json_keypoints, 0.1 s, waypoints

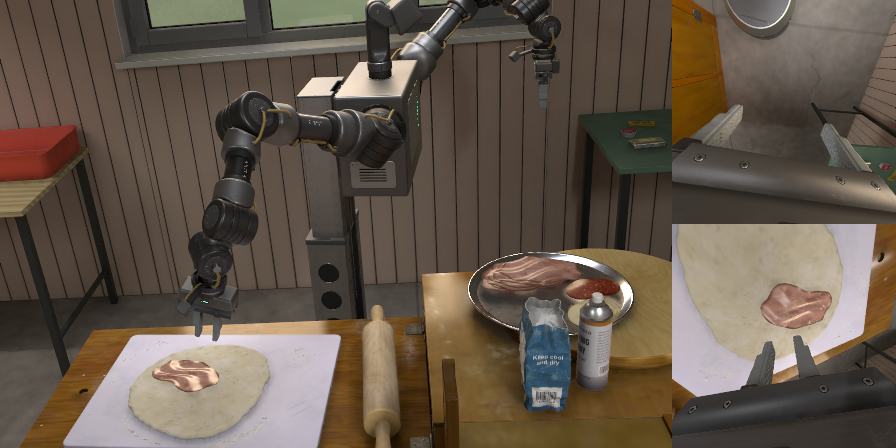R -225 -718 132, -25 14 -96, -97 -1 25, 27. L 480 295 308, 0 0 -100, 0 100 0, 110. Base. Camera 378 -1934 978, -22 88 -43, 98 20 -9
{"right": {"points": [-195.0, -734.6, 247.4, -201.6, -717.6, 126.5, -247.4, -718.0, 138.2]}, "left": {"points": [479.6, 294.8, 427.7, 479.5, 360.0, 307.9, 479.5, 230.0, 307.6]}, "base": [0.0, 0.0, 0.000]}

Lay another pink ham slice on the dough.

{"right": {"points": [-92.0, -732.4, 285.7, -87.3, -717.7, 164.4, -133.4, -725.2, 170.9]}, "left": {"points": [478.6, 296.3, 428.8, 478.5, 361.3, 308.8, 478.6, 231.3, 308.9]}, "base": [-0.4, 0.0, 0.001]}
